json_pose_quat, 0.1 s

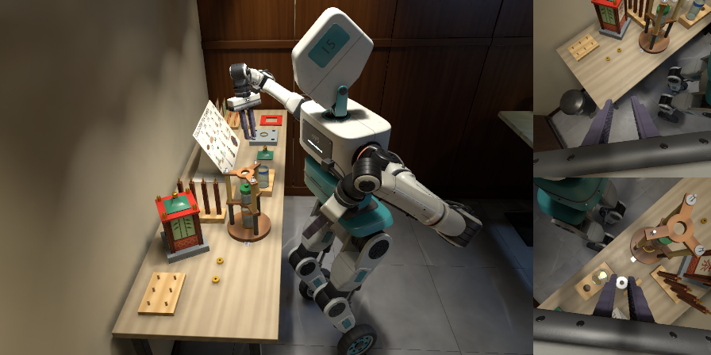R 287 -286 339, -4 20 -98, 98 22 0, 21. L 360 351 368, 25 -43 -87, -86 -50 0, 36. Base. Camera 766 1009 1060, -32 -76 -56, -91 41 -3
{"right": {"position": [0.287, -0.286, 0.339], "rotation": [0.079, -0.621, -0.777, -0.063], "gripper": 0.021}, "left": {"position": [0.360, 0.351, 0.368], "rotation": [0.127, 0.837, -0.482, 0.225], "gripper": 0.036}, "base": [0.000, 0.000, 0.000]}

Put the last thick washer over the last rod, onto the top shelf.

{"right": {"position": [0.287, -0.286, 0.340], "rotation": [0.078, -0.621, -0.777, -0.064], "gripper": 0.009}, "left": {"position": [0.359, 0.351, 0.368], "rotation": [0.127, 0.837, -0.483, 0.224]}, "base": [0.000, 0.000, 0.109]}
